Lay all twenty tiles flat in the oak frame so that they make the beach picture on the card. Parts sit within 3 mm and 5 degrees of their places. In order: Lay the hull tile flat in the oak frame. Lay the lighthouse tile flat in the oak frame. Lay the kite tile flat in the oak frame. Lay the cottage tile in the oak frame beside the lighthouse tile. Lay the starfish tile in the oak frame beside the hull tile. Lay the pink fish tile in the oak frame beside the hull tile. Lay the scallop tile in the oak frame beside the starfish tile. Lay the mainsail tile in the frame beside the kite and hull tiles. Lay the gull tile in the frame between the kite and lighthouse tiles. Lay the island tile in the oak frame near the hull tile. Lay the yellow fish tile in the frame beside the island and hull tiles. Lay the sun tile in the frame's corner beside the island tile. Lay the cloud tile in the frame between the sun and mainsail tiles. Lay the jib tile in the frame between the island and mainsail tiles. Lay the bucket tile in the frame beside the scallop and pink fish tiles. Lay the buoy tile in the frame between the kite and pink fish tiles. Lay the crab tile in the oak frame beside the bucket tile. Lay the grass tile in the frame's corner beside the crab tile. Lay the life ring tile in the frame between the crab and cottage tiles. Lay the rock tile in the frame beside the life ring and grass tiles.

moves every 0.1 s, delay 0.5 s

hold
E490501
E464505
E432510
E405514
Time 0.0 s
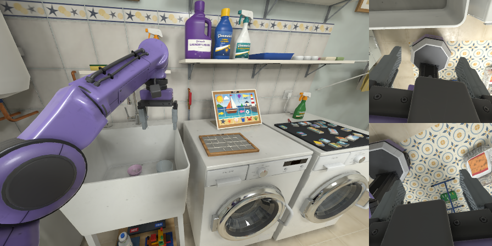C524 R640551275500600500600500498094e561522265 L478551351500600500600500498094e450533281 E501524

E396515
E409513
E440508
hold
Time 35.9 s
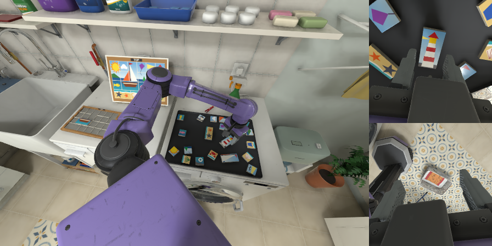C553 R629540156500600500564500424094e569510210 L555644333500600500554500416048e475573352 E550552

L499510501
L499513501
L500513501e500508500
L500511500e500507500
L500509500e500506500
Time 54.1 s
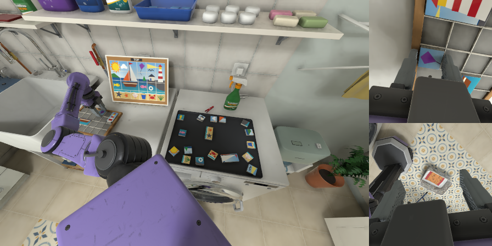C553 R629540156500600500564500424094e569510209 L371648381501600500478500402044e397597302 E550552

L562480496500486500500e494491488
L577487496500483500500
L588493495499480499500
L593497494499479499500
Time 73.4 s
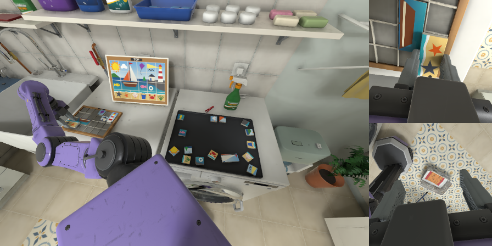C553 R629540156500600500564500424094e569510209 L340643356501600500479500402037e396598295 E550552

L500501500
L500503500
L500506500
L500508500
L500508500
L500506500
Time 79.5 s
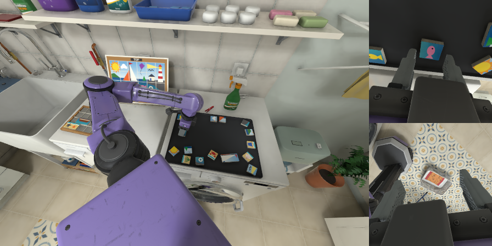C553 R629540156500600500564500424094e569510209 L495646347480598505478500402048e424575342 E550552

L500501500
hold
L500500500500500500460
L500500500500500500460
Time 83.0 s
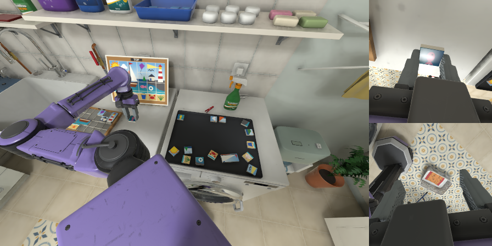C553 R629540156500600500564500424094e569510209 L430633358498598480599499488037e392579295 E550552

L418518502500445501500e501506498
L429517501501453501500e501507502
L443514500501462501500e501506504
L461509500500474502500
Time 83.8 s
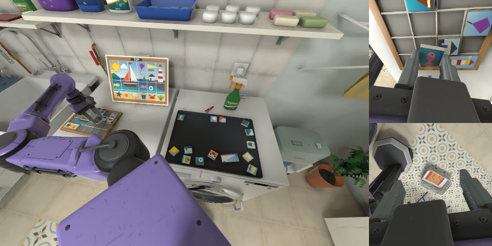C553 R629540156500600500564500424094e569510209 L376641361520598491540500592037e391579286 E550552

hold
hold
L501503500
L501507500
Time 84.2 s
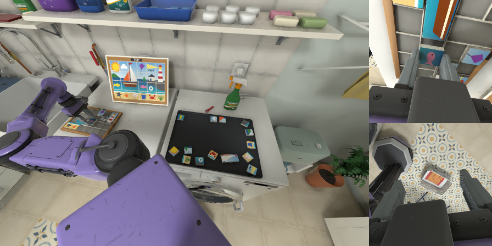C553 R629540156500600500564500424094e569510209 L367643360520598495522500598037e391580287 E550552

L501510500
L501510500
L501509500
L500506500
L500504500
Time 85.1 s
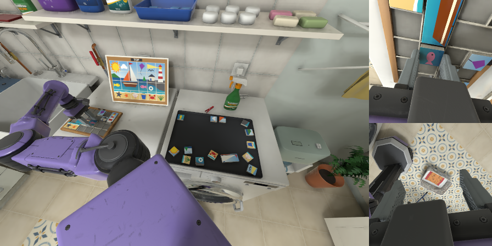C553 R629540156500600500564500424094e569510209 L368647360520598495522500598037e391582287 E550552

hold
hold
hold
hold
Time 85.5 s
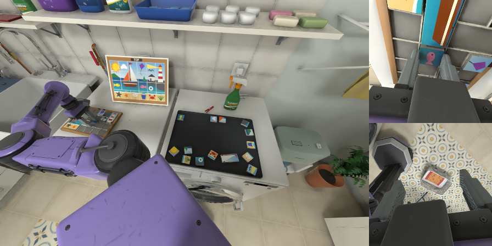C553 R629540156500600500564500424094e569510209 L368647361520598495522500598039e391582287 E550552

L500493500
L501485500500501500500e499495499
L505475500500502500500e499490495
L512470501500504500500e499487494
L527469502500509500500e498484494
L544473504500514500505e499486492
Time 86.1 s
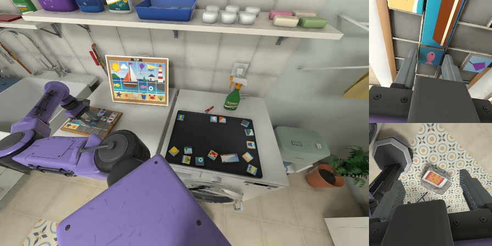C553 R629540156500600500564500424094e569510209 L368647361520598496521500598044e391582287 E550552

L564480505500521500500e499489493
L580487505500525500500e499491498
L590494503499529500500e500494503
L596498501499530499500e501497510
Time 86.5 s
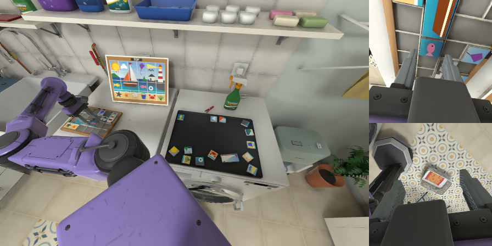C553 R629540156500600500564500424094e569510209 L369641361520598495522500597044e391579286 E550552

L598499498499530499500e501498515
L599500496499530499500e503499524
L598500494500530499500e504499529
L598500492500530499500e507500537
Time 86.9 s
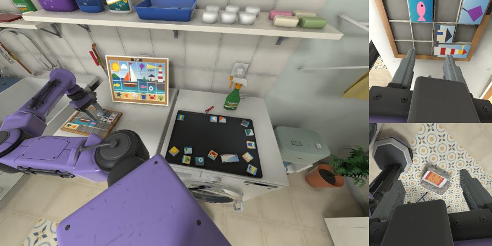C553 R629540156500600500564500424094e569511209 L382634362519598493537500593049e391576284 E550552

L598500489500530499500e510500544
L598500486500530499500e514500551
L598500484500530499500e520501558
L597500482500529499500
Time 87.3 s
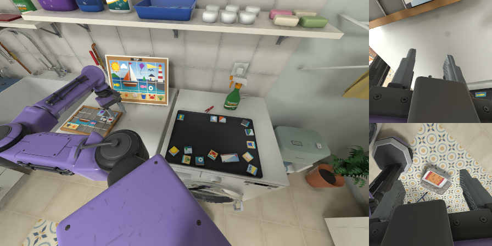C553 R629540156500600500564500424094e569510209 L415633363515598486567500574049e391574288 E550552

L597500479499529499500
L596500477499529499500
L596500475500529499500
L595500472500529499500
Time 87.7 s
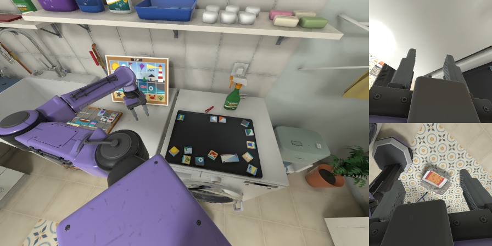C553 R629540156500600500564500424094e569510209 L445633360509598482587501549049e393574301 E550552

L595500470500529499500
L594500468500529499500
L593500466500530499500
L592501463500530499500
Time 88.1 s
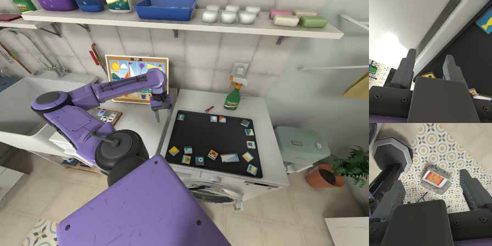C553 R629540156500600500564500424094e569510209 L472633355504598480597501523049e403574321 E550552

L591503461500530499500e601501527
L590507459500530499500e603505516
L589511457500531499500e605509504
L588515455500531499500e605510492
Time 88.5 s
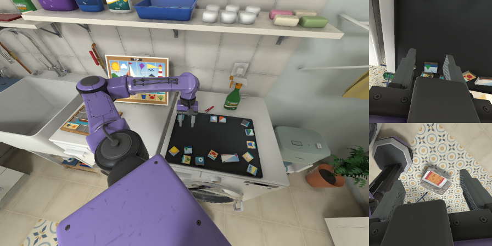C553 R629540156500600500564500424094e569510209 L505633346497598479599501488049e424574342 E550552

L585517454500531498500e601513481
L580518454501530498500e592516472
L569516459501526498500
L555513465500521498500
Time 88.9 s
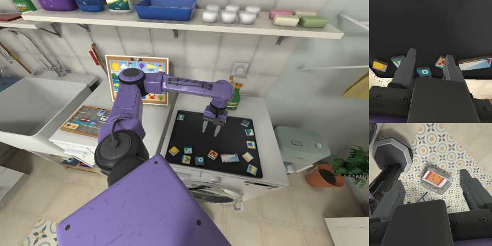C553 R629540156500600500564500424094e569510209 L533634335490598481590501457049e455575353 E550552

L537509476500514498500
L522506486500509499500
L511503494
hold
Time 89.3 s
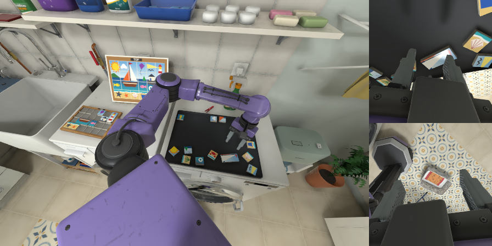C553 R629540156500600500564500424094e569510209 L559639321484598485571501430049e486578349 E550552

hold
hold
hold
L500503500
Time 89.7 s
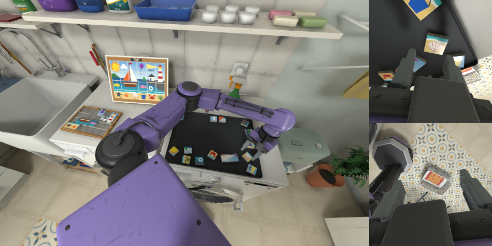C553 R629540156500600500564500424094e569510210 L573643312482598488557500418049e502581341 E550552

L500506500
L500510500e499510499
L500512500500501500500e499509499
L500513500e501510498
L500512500
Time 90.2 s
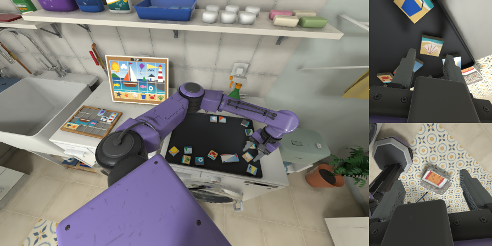C553 R629540156500600500564500424094e569510209 L575643312482598488555500417049e504581340 E550552

L500509500
L500506500
L500504500
hold
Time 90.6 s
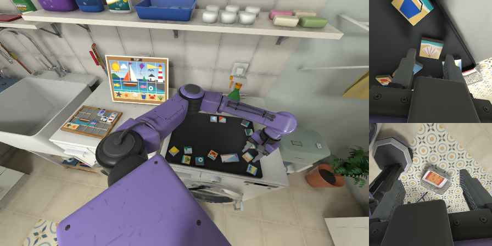C553 R629540156500600500564500424094e569510209 L575645312482598488555500417049e504583340 E550552

hold
hold
L500500500500500500460
L500500500500500500460
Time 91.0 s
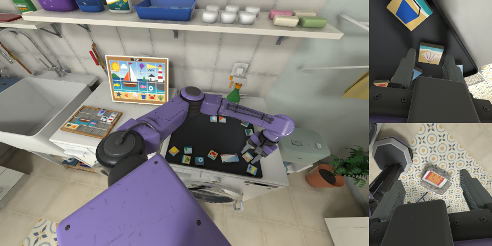C553 R629540156500600500564500424094e569510209 L575649312482598489554500416049e504585340 E550552

L500500500500500500460
L500500500500500500490
L500500500500500500490
L500500500500500500490
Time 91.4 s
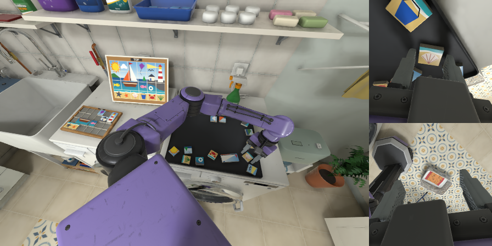C553 R629540156500600500564500424094e569510209 L575649312482598489554500416049e504585339 E550552

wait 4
L500492500
L500482500
L499471501
L496465502e494481506
L489465507500498500500e487484510
L479469512500497500500
L463477522500495500500
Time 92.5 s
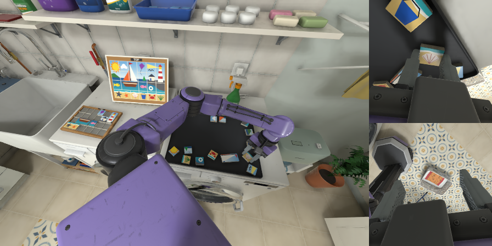C553 R629540156500600500564500424094e569510209 L575649312482598489554500416037e504585339 E550552

L448485530500494500500e445490527
L433492537499492501500e431493528
L424497540499491501500e421498524
L418499541500491501500e413497518
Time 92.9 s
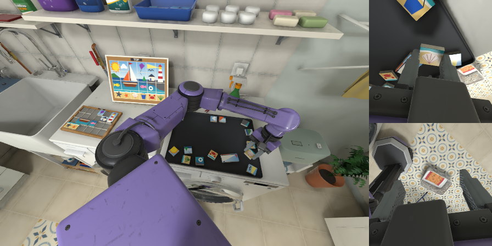C553 R629540156500600500564500424094e569510209 L574639312483598489555500416037e503579341 E550552

L416500539500491501500e408498510
L414500537500491501500e407499500
L413500535500491501500e407499491
L412500534500491502500
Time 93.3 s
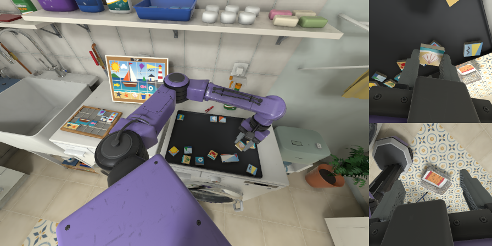C553 R629540156500600500564500424094e569510209 L560633320484598488560500420037e488576349 E550552

L411500532500491501500
L411500530499491501500
L410501527499491501500
L409501525499491501500
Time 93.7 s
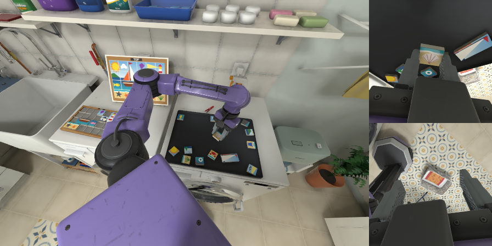C553 R629540156500600500564500424094e569510209 L535633333486598486567499426037e460575353 E550552

L409500523500491501500e432497443
L408500521500491501500e439497437
L408500519500491501500e449496434
L407501517500491501500e456498434
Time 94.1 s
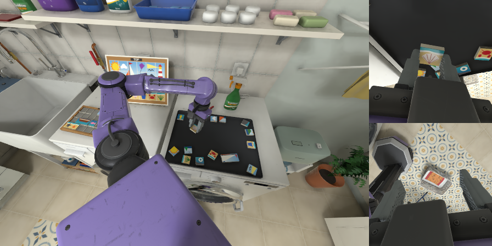C553 R629540156500600500564500424094e569510209 L508633343487598485574499433037e431575346 E550552

L406500515500492502500e464500436
L405500513500492502500e472503438
L405500511500492501500
L405500508500491501500
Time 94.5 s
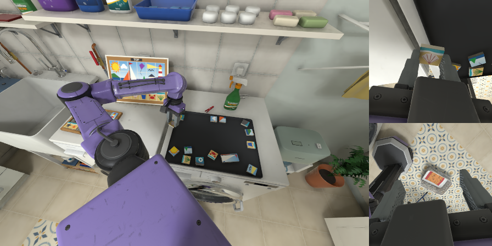C553 R629540156500600500564500424094e569510209 L480633351489598483580499440037e408574328 E550552

L405501506500491501500
L405501503500491501500e492509458
L405502501500491501500e495512464
L405504498500491501500e497514470
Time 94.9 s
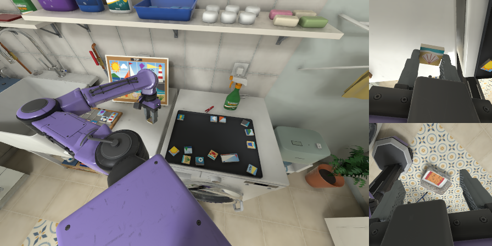C553 R629540156500600500564500424094e569510209 L451633356490598482585499448037e396574308 E550552

L405508496500491501500e499516477
L405512494500491501500e501521484
L405515492500491501500e502521491
L408517489500491501500e503523498
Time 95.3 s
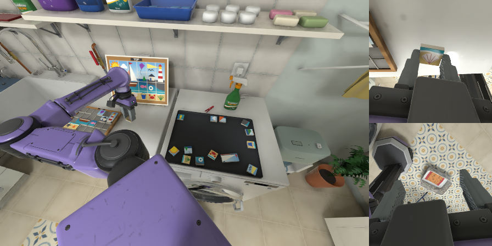C553 R629539156500600500564500424094e569510209 L422633358492598481590499457037e391576292 E550552

L412519487500491501500e504522502
L424517487500493502500e504519506
L439514489500494502500e503513509
L459509492e502508508
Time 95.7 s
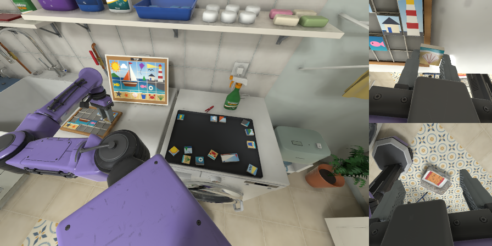C553 R629539156500600500564500424094e569510209 L393634358494598481594499466037e391581284 E550552

L475505495
L487502497500499501500
hold
hold
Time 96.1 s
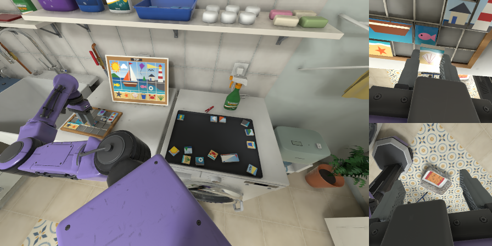C553 R629540156500600500564500424094e569510209 L366640354496598480597499475037e392588285 E550552

hold
hold
L500502500
L499504500
